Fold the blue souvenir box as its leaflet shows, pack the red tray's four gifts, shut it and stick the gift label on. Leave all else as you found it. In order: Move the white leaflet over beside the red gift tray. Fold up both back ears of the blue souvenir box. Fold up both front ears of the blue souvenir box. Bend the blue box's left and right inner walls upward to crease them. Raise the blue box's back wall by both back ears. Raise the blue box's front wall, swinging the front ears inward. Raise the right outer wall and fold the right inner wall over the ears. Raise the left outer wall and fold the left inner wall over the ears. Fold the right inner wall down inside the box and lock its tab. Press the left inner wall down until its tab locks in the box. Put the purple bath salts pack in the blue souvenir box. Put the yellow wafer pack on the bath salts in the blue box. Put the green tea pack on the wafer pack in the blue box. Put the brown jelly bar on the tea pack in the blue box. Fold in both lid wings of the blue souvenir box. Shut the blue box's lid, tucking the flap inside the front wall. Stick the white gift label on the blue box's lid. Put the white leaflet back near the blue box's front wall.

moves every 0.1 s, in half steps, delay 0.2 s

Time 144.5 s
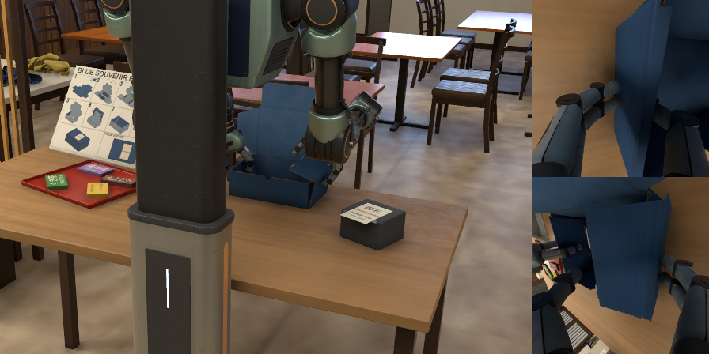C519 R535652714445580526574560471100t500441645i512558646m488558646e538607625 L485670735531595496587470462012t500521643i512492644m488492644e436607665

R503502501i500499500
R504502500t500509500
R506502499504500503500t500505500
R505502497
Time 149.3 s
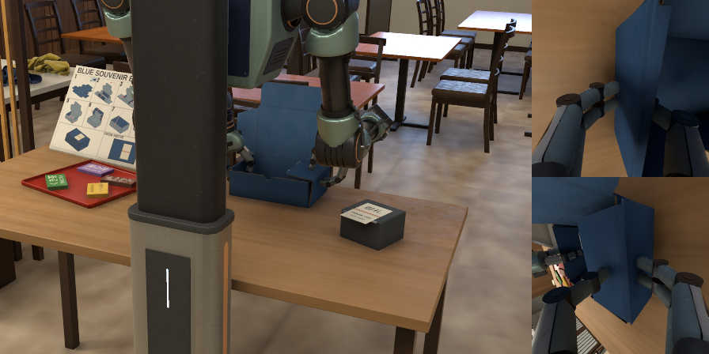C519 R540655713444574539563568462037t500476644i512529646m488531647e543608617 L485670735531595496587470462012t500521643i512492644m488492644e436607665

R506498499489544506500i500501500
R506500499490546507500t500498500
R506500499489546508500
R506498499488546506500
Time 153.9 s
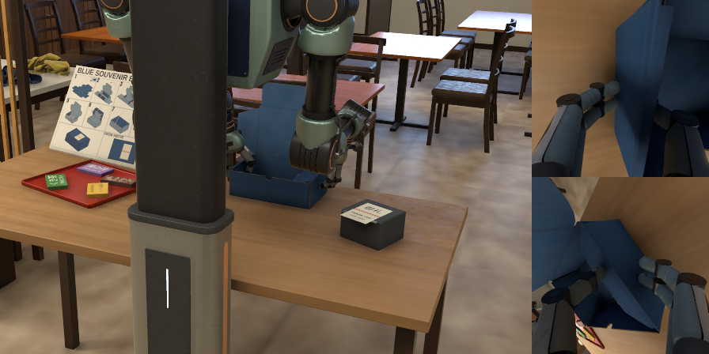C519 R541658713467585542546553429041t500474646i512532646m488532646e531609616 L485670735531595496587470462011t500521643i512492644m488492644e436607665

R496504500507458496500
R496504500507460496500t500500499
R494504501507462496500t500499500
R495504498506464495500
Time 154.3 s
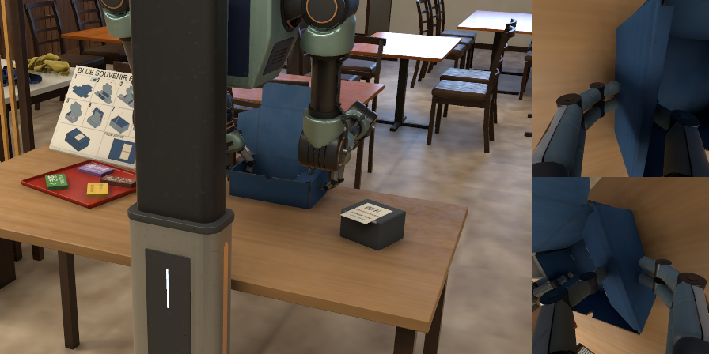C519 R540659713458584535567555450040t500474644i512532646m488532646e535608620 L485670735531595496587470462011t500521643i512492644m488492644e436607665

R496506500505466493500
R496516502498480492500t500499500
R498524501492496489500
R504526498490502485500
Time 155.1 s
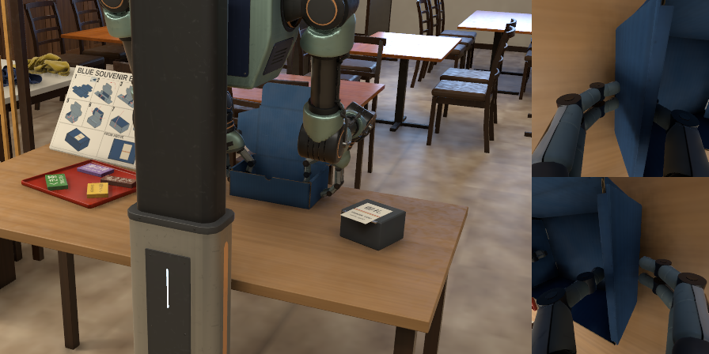C519 R540667713464591519585540467044t500470645i512532646m488532646e533606628 L485670735531595496587470462011t500521643i512492644m488492644e436607665

R510520497487500484500
R508512498493502490500t500503499
hold
R502502499
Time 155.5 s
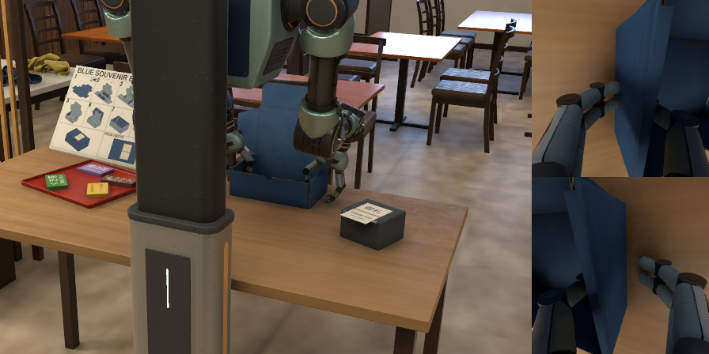C519 R541671712473596511589529464044t500470645i512531646m488531646e531605632 L485670735531595496587470462011t500521643i512492644m488492644e436607665

Rt500504499m500500501
Rt500500501i500497501m500497501
R502504499497500499500i500496501m500496501
Rt500499500i500496500m500496500
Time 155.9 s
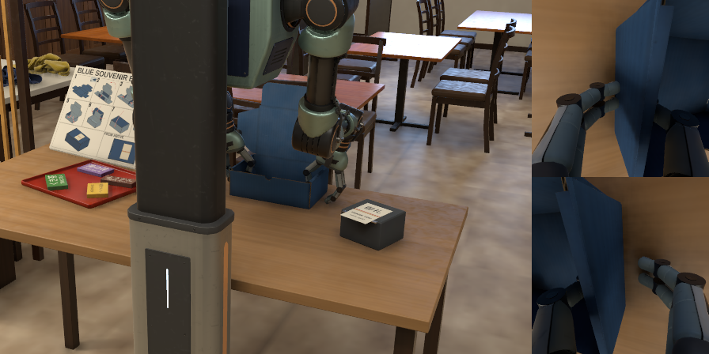C519 R542671712474596511589528463043t500470645i512530646m488531646e531605632 L485670735531595496587470462011t500521643i512492644m488492644e436607665

R500504500497500499500i500495500m500495500
R500504500i500495500m500495500
R500504500499500498500
R502504499497500499500t500501500i500496500m500496500
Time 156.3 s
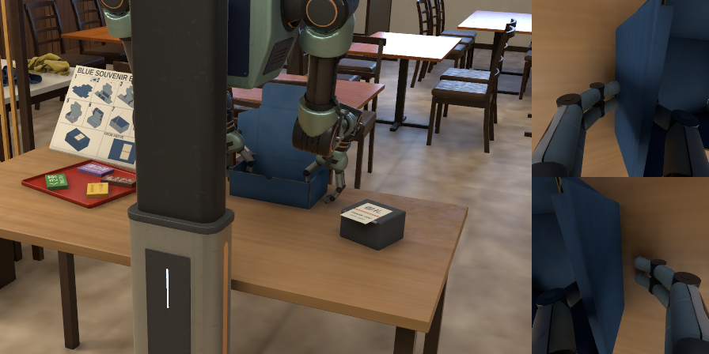C519 R542671712475597509589526463039t500468645i512524646m488525646e531605633 L485670735531595496587470462011t500521643i512492644m488492644e436607665

Rt500501500i500496500m500496500
R502504499t500501500i500496500m500496500
R502504499497500499500t500501500i500496500m500496500
Ri500496501m500496501
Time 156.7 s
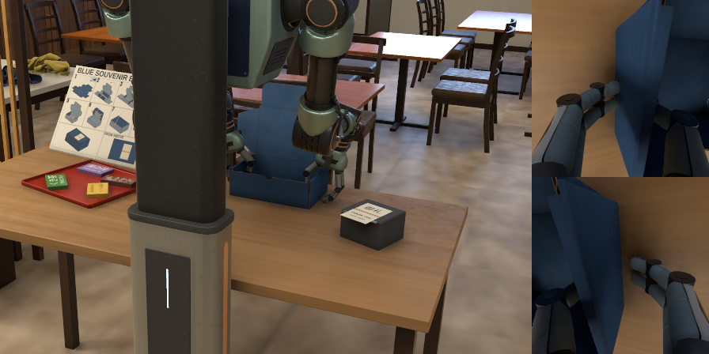C519 R542672712476597507589525463035t500467646i512518646m488520646e531604634 L485670735531595496587470462011t500521643i512492644m488492644e436607665

R500504500t500501500i500497501m500496501
Rt500501500i500496501m500496500
R499504498i500496500m500495500
R499506498498500501500t500501500i500495500m500495500
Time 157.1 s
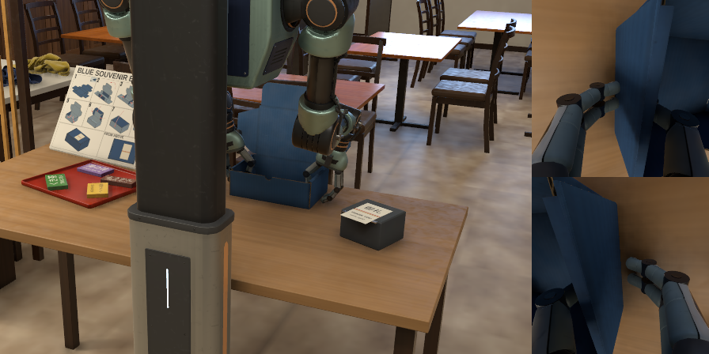C519 R542672712477597506590524462031t500466646i512514646m488515647e531604634 L485670735531595496587470462011t500521643i512492644m488492644e436607665

Ri500496500m500495500
R500504500500500500500i500496501m500495500
Rt500501500i500497501m500495500
Ri500496500m500495500
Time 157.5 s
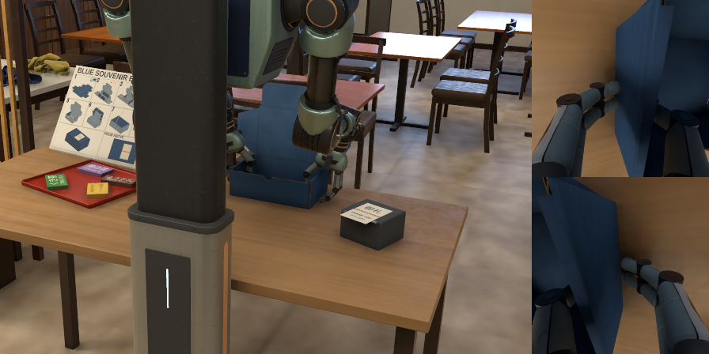C519 R542672712477597505590524462026t500466646i512508646m488509646e531604635 L485670735531595496587470462011t500521643i512492644m488492644e436607665

Rt500504499i500499499m500499499
Rt500516496i500492496m500492496
Rt500527491i500485492m500485491
Rt500531488i500481489m500481489
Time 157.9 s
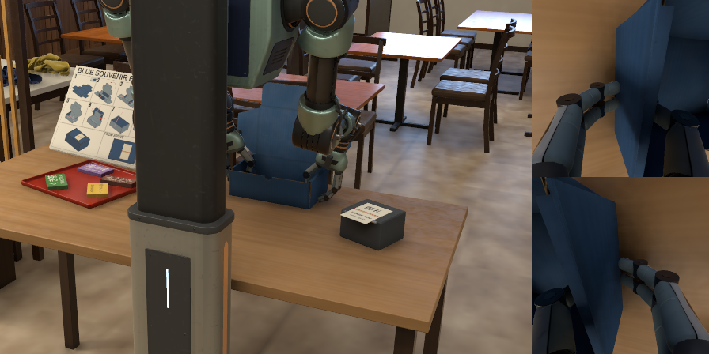C519 R542673712477597506590524462021t500467645i512505646m488506646e531604634 L485670735531595496587470462011t500521643i512493644m488492644e436607665

Rt500529490
R502500499t500527490i500480489m500480490
Rt500522492i500479490m500480490
Rt500518493i500479490m500480490
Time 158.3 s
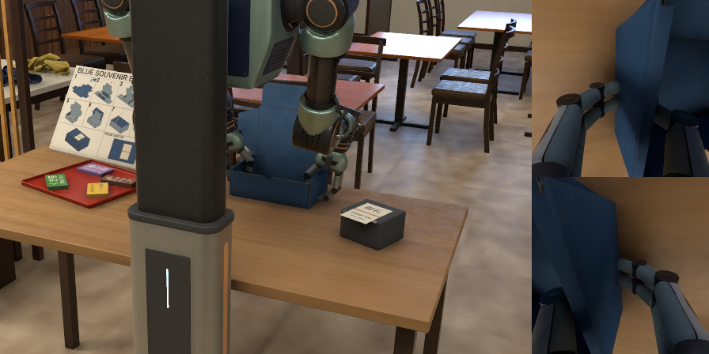C519 R543673712477597505590523462004t500480642i512502644m488502644e531604634 L485670735531595496587470462011t500521643i512492644m488492644e436607665

R496500502
R496504502
R495510503498498501500
R495514503
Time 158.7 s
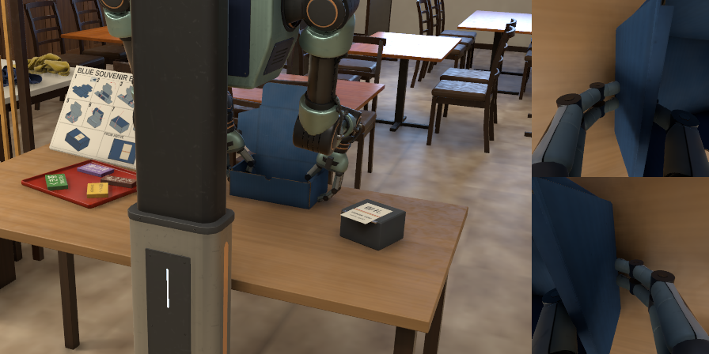C519 R543673712477597506590523462004t500479643i512500644m488500644e531604634 L485670735531595496587470462011t500521643i512492644m488492644e436607665

R494520501498500501500
R496524500t500522491i500483491m500484491
R496528500
R494530501496500500500
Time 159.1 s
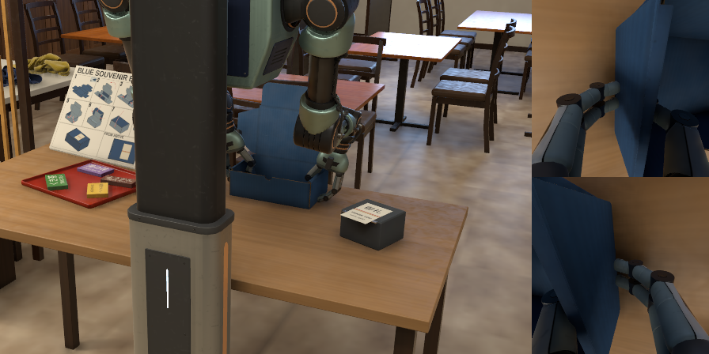C519 R543674712477597505590523462004t500478643i512499643m488499644e532603635 L485670735531595496587470462011t500520643i512492644m488492644e436607665

R494530501
hold
hold
hold
R496522500498500501500t500515495i500490495m500490495
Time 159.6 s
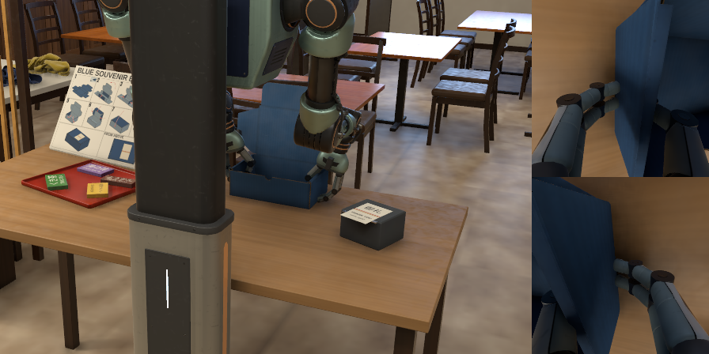C519 R543674712478597505590523462003t500478643i512498643m488499643e532603636 L485670735531595497587470462011t500520643i512492644m488492644e436607666

R497514499t500504499i500497499m500497499
R497508499498500501500t500499500i500501500m500501500
R496502500501500502500t500498500i500502500m500502500
R496500500t500497500i500504500m500504500
R496498500501500502500t500495500i500507501m500507501
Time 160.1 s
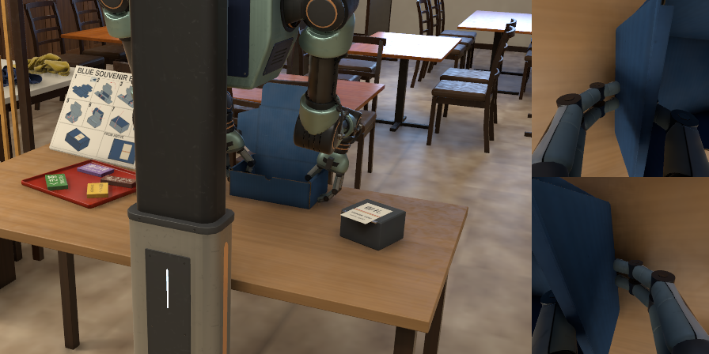C519 R543674712477597505590523463007t500476644i512500643m488500644e532604635 L485670735531595496587470462011t500520643i512493644m488492644e436607665

R496496500503500501500t500484501i500529503m500528502
R497494499504500500500t500487502i500532503m500531502
R499494498504500503500t500493502i500533502m500533501
R499498498504500503500t500501501i500527501m500526500
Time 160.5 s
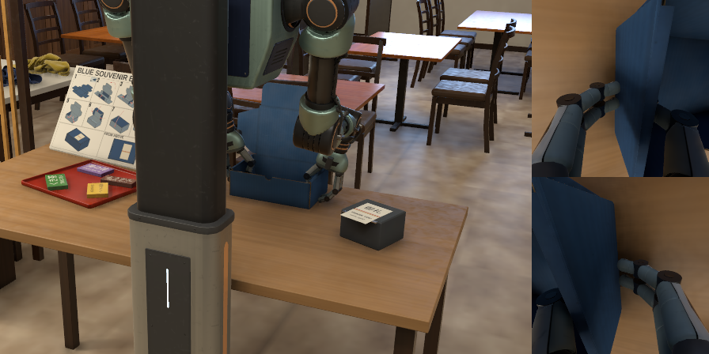C519 R542673712477597507590524463030t500466644i512513644m488513644e531604634 L485670735531595496587470462011t500520643i512493644m488492644e436607665

R501502497504500503500t500505500i500521500m500520500
R500502496504500503500t500506500i500516501
R500502496504500503500t500505500i500511501m500509501
R501502497503500505500i500507502m500505502
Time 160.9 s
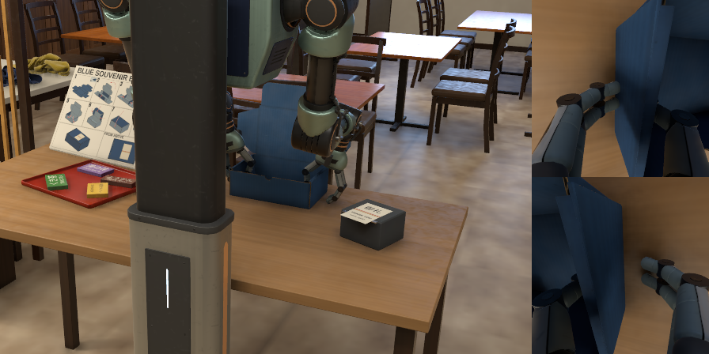C519 R541671713475596511589527464056t500466646i512538645m488539644e531605632 L485670735531595496587470462011t500520643i512493644m488493644e436607665

R503504496502500504500i500504502m500501503
R503506496i500501502m500498503
Ri500499502m500497502
Ri500497501m500496502
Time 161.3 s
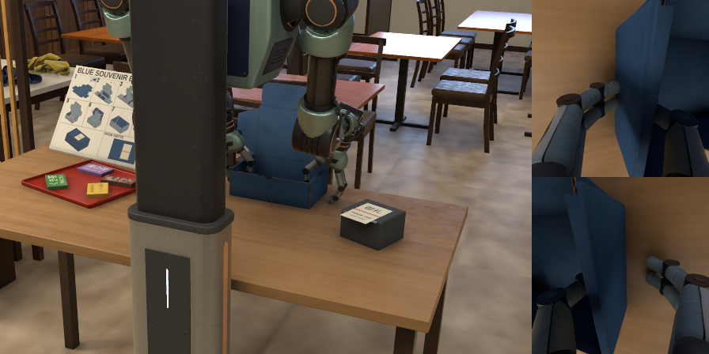C519 R541670713474596512589529465054t500469646i512540646m488540646e531605631 L485670735531595496587470462011t500520643i512493644m488492644e436607665

Ri500496501m500495501
Ri500495501m500494501
Ri500495501m500494501
Rt500502500i500498500m500497500 Lt500481493i500515493m500515493
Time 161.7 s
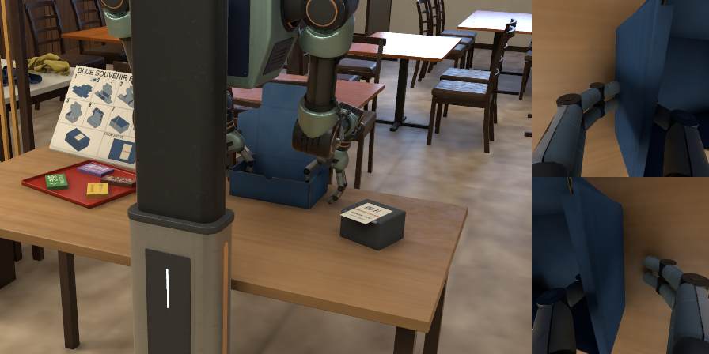C519 R542670713474596512589528464050t500469646i512537647m488536647e531605631 L485670735531595496587470462011t500520643i512493644m488492644e436607665

R497508499499500503500t500505500i500494499m500493499 L502510495498500501500t500491497i500507497m500507497
R497508499498500501500t500505500i500493499m500493499 L503508496496500502500t500501500i500499500m500499500
R499506498496500500500t500505500 L503508496495500503500t500502500i500498500m500498500
R499506498495500498500t500505500i500495500m500495500 L501504497495500503500t500502500i500497500m500497500
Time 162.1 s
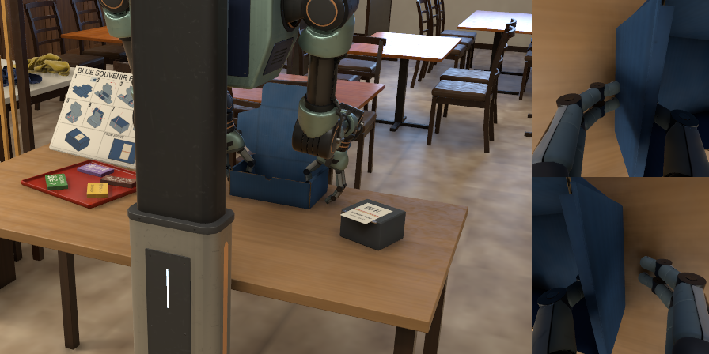C519 R542671713474596512589528464039t500473646i512529646m488528647e531605632 L485670735530595495588470462012t500522643i512492644m488492644e436607666

R501504497495500498500t500505500i500496500m500495500 L501500497495500503500t500503500i500496500m500496500
R498504496t500505500i500496501m500495500 L499498498497500504500t500507501i500486501m500486501
R498504496497500499500t500505500i500496501m500495500 L499498498497500504500t500508502i500485502m500486502
R498504496t500505500i500497501m500495500 L499500498497500504500t500504502i500488502m500488502
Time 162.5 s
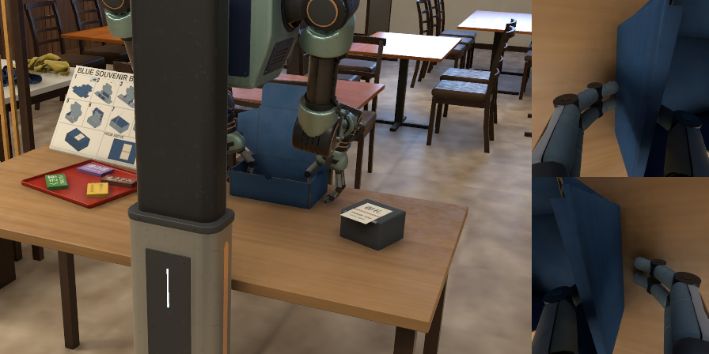C519 R542671713475597508589526463028t500478646i512524646m488523646e531605633 L485671735528596492588471463019t500525643i512488644m488488644e437606667

R498504496t500505500i500496501m500495500 L498500501499500503500t500500501
R499506498498500501500t500500499i500496500m500495500 L498500501499500503500i500497501m500497501
R501506497496500500500i500496500m500495500 L498500501499500503500t500497501
Rt500498500i500496501m500495500
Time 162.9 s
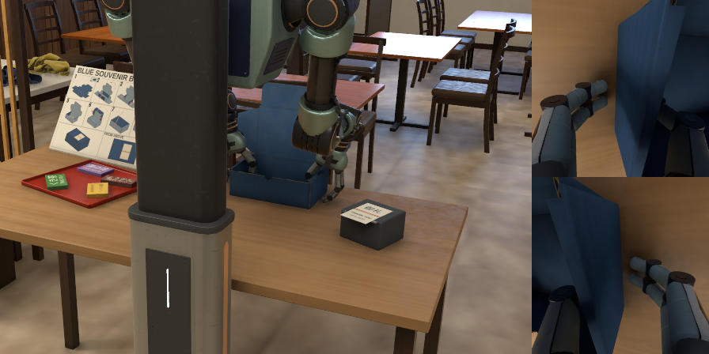C519 R542672713476597507589525463018t500482646i512519646m488517646e531604634 L485671735526596491589473463039t500531645i512475646m488475646e438606668

Ri500497501m500495500
R498504496i500497501m500495500 Lt500498500
Ri500497501m500495500
Ri500497501m500495500
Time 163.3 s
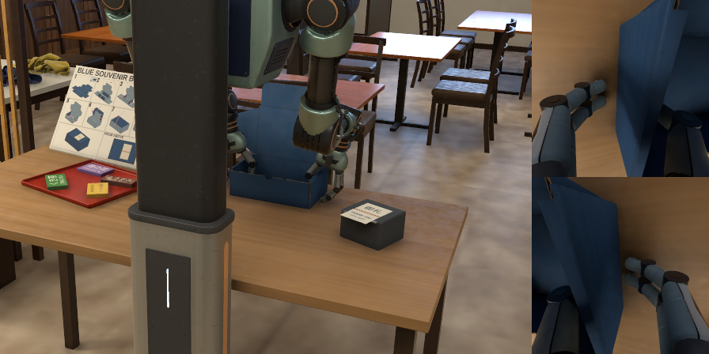C519 R542672713476597506589524463015t500480646i512513646m488511647e531604634 L485671735525596490589473464038t500529646i512474646m488474646e438606669

R499504498i500497501m500495500 Lt500499499
Ri500496501
Ri500497501m500499500
Rt500504499i500501500m500498499
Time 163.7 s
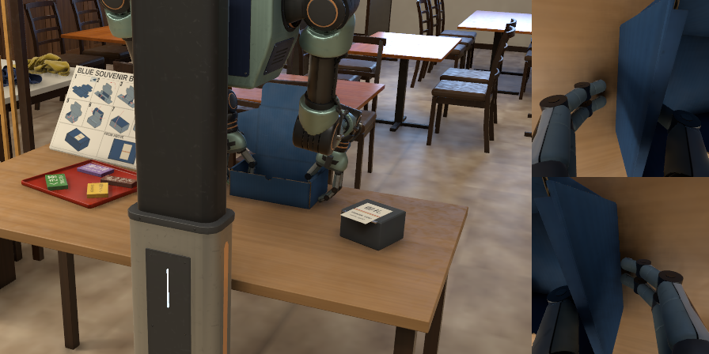C519 R542672713476597506589524463010t500479646i512507646m488506647e531604634 L485671735525596490589473464038t500529646i512474646m488474646e438606669

Rt500515494i500494496m500490495 Lm500499500
Rt500525488i500486492m500482490
Rt500529485i500482490m500478488 Li500501500m500501500
Rt500527486 L499500498501500502500t500499500i500504500m500504500
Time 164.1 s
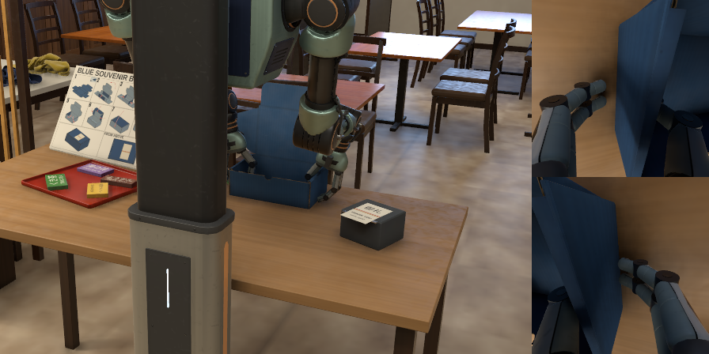C519 R542673713476597506589525463005t500482645i512505645m488504646e531604634 L485671735525596490589473464038t500529645i512474646m488474646e438606669

L499500498499500503500t500499500
L499500498499500503500t500499500i500504500m500504500
Rt500527486 L499502498500500504500t500499500i500504500m500504500
L499502498500500504500t500499500i500504500m500504500
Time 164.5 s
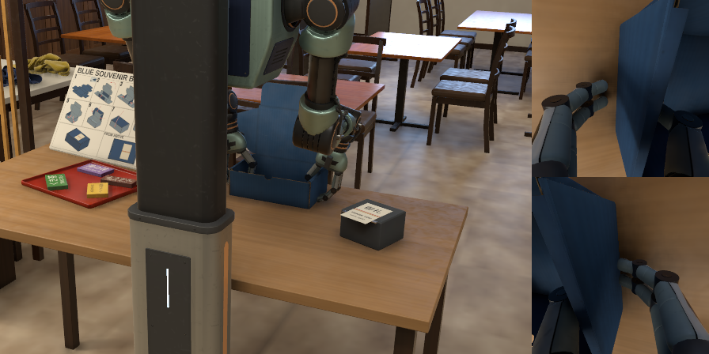C519 R542673713476597506590524463004t500483645i512504644m488504646e531604634 L485671735524597490590474464035t500529646i512477646m488477646e439605669

L497502499499500503500t500499500i500504500m500504500
L497502499499500503500t500499500i500504500m500504500
L499502498499500503500t500499500i500504501m500504501
Li500504501m500504501
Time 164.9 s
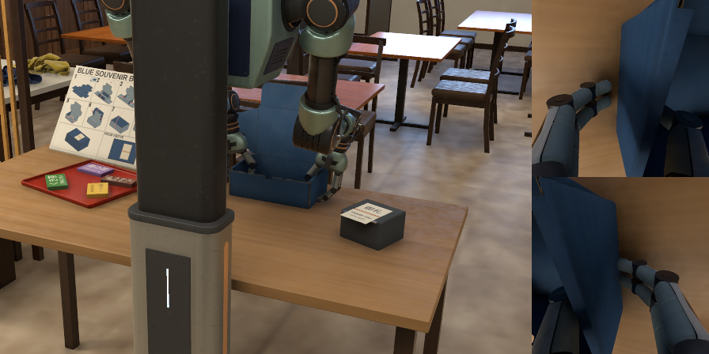C519 R542673713476597506590524463004t500483645i512504644m488504646e531604634 L484672736521597490590477464031t500530646i512482646m488482646e440605669

L499502498498500501500i500504500m500505500
Lt500499500i500505500m500506500
L499502498499500503500i500505500m500506500
Lm500505500
